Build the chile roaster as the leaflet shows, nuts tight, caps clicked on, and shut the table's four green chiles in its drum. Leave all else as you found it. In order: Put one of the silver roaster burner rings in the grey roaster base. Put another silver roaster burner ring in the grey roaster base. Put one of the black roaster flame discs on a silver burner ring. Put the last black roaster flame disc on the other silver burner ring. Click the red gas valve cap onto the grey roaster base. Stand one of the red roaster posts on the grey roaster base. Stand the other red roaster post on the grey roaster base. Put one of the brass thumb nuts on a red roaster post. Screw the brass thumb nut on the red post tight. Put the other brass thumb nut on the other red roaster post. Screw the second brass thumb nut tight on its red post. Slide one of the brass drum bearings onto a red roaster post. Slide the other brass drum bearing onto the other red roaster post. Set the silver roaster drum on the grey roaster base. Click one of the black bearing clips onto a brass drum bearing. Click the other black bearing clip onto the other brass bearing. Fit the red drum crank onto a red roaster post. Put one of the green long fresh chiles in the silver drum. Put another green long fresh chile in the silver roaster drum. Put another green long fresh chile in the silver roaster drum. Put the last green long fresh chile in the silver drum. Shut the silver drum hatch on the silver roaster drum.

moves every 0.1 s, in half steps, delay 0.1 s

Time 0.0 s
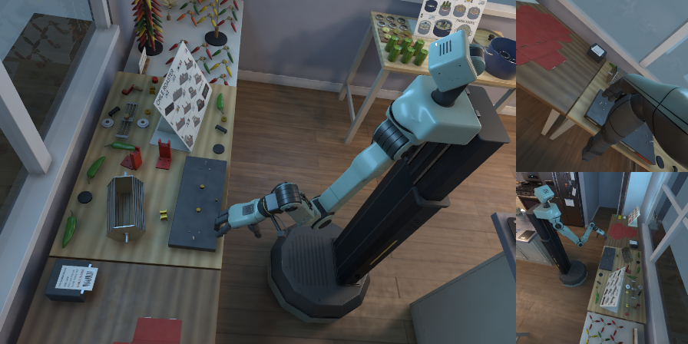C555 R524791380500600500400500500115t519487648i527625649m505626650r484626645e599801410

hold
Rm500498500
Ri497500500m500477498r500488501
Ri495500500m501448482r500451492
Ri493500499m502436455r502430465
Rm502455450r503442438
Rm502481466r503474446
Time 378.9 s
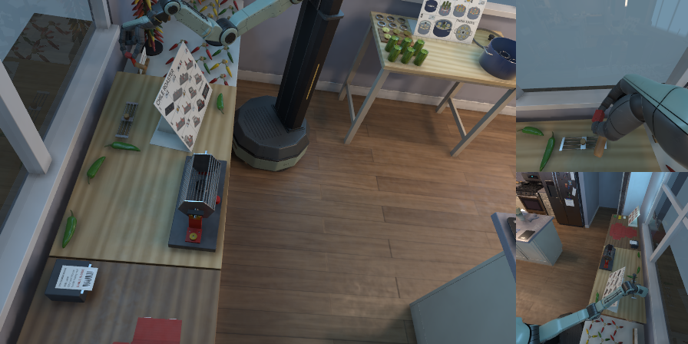C555 R404760560484582445407505535013t520533649i521576651m509553578r486551570e498768626

R595456424504508498500
R603470427502508496500
R609484430502506496500
R612494436502506496500
R617506443501506494500
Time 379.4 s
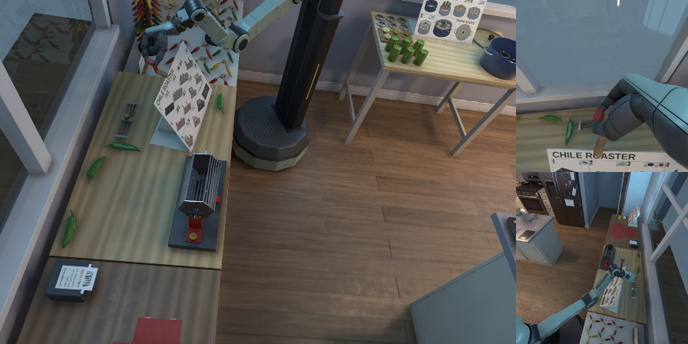C555 R429751542482583447409506542013t520533649i521576651m509553578r486551570e511764609

R617516449501506494500
R616534455502506496500
R613550461502506496500
R609564466502506496500
R604574472504504498500
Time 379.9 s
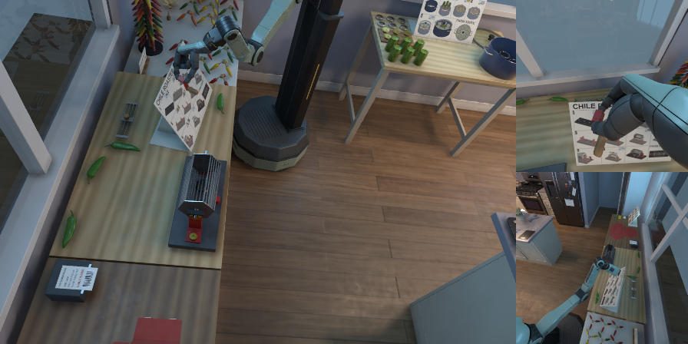C555 R463759528481584449413509548013t520533649i521576651m509553578r486551570e530771599

R595584477504504500500
R589592480504504500500
R578600483504504500500
R570606486504504500500
R558612489506504503500
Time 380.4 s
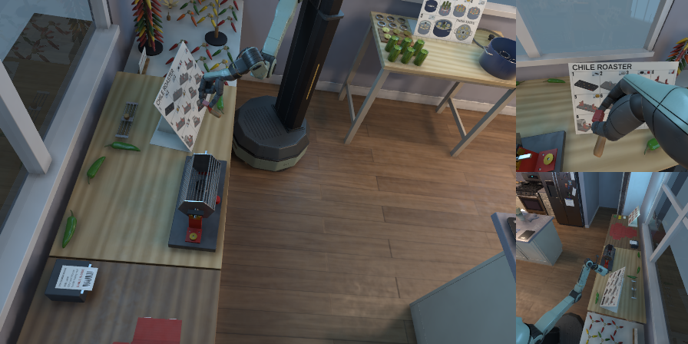C555 R486781523478585452414507551013t520533649i521576651m509553578r486551570e548788600

R547616491506504503500
R533616494506502503500
R521608496504502504500
R512586499504502504500
R506562501
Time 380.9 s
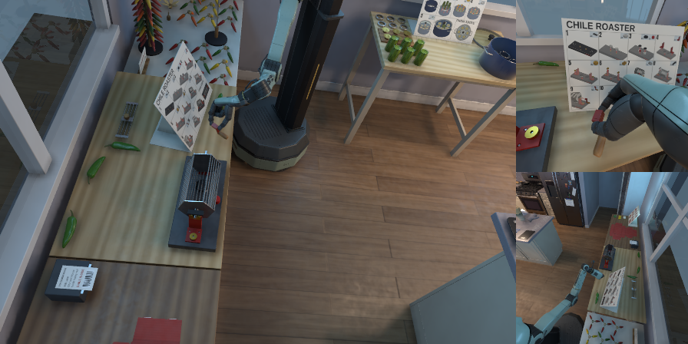C555 R497815521473586457416501554013t520533649i521576651m509553578r486551570e558802607

R505544507
R508534515
R514522522
R519518528
R519524528
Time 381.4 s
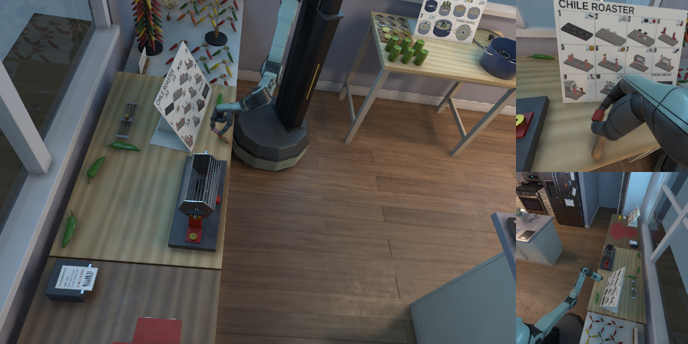C555 R500825524473586458416500555012t522534649i521576651m509553578r486551570e561807612

R517530524
R514532520
R512532518
R508532515
R505532511
